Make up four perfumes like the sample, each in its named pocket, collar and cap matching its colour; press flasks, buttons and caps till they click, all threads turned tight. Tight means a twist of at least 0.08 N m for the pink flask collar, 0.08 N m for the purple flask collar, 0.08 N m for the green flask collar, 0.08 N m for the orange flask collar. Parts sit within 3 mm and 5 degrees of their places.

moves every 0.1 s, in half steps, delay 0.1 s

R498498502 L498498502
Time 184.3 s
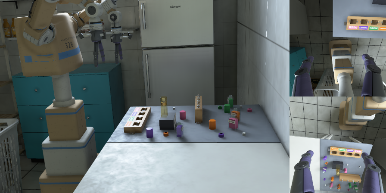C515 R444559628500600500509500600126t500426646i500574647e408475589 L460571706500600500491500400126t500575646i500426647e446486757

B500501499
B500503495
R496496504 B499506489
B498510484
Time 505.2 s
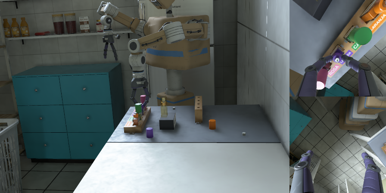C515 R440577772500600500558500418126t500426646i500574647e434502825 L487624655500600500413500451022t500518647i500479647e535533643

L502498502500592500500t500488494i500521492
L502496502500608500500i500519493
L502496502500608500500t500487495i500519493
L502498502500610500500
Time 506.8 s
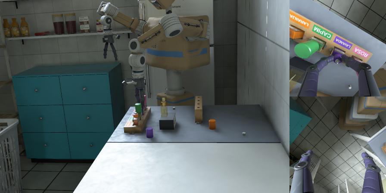C515 R440577773500600500558500418126t500426646i500574647e434502826 L487625655499600500470500595016t500516645i500484646e533525646

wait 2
Lt500485494i500522491
Lt500500499i500501500
Lt500502500i500498500
L506496500t500504500i500496500
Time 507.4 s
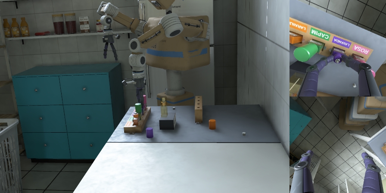C515 R440577773500600500558500418126t500426646i500574647e434502826 L487624655499600500477500597018t500517646i500483646e533525646

Lt500505500i500495500
Lt500505500i500495500
Lt500503500i500497500
hold
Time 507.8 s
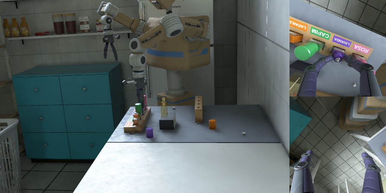C515 R440577773500600500558500418126t500426646i500574647e434502825 L487624655500600500477500597029t500523646i500478647e533525646

hold
hold
L502476500
L508456500t500497500i500503500
L532452502500496496500t500495499i500509498
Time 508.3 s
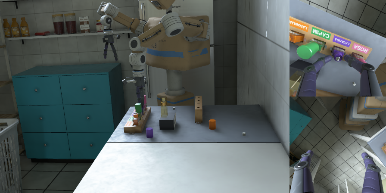C515 R440577772500600500558500418126t500426646i500574647e434502825 L487621655500600500476500597031t500524646i500477647e534524646

L560460502502494490500t500497500i500503500
L582476508504492488500t500494498i500510497
L596492514504490488500t500500501i500498501
L598506526504490488500t500501501
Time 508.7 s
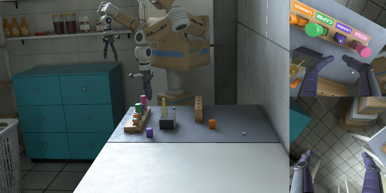C515 R440577773500600500558499418126t500426646i500574647e434502825 L501615656505600502472500596017t500518645i500484645e541518642

L594512538504492488500
L586516552504492486500
L574520562504492488500
L564528572504492488500i500499500
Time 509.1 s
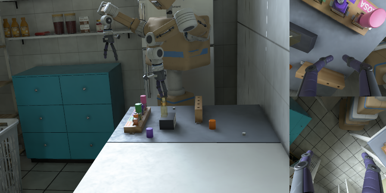C515 R440577772500600500558500418126t500426646i500574647e434502825 L519618665513599504466500594023t500520646i500480647e549520638

L554534580506492488500
L542536576506492490500
L532540568504494492500e454538518
L522544554504494492500e456540520
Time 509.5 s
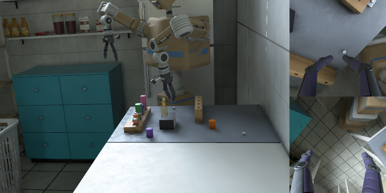C515 R440577772500600500558500418126t500426646i500574647e434502825 L530626680520598508460500592024t500520646i500480647e544526639

L514544538504494494500
L508536520
L506528506
L502514500500500500500
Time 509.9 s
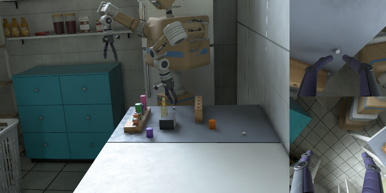C515 R440577773500600500558500418126t500426646i500574647e434502825 L532634687523597511458500591024t500520646i500480647e537534642

hold
hold
L502498500
L502500500
L504504500
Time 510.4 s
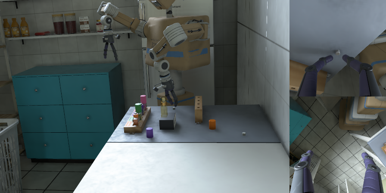C515 R440577773500600500558500418126t500426646i500574647e434502825 L532636687524597511458500591024t500520646i500480647e536536642

L504510500
L502518502
L502520502t500495500i500505500
L502516502
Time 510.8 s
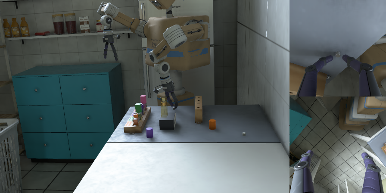C515 R440577773500600500558500418126t500426646i500574647e434502825 L532639687524597511458500591024t500520646i500480647e536538642

L502510500t500495500i500505500
Lt500495500i500505500
Lt500495500i500505500
Lt500495500i500505500
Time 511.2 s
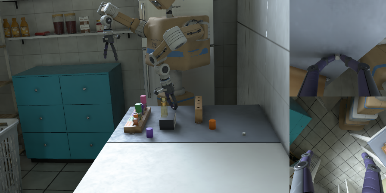C515 R440577773500600500558500418126t500426646i500574647e434502825 L532641687523597511458500591012t500514646i500485647e536540642

Lt500498499i500503499
Lt500495497i500508496
Lt500494496i500510495
hold
